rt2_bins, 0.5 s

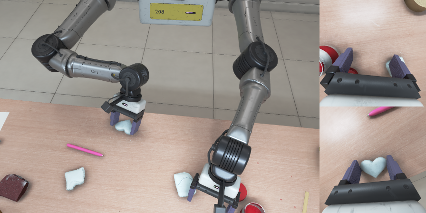R 549 -154 23, 46 -20 -87, -40 -92 0, 66. L 785 113 31, 36 -15 -92, -38 -93 1, 94. Base. Camera 1000 -11 726, -61 -3 -80, -6 100 0

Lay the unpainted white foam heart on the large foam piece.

0 128 128 146 128 128 130 81 128 128 128 128 128 128 0 128 128 128
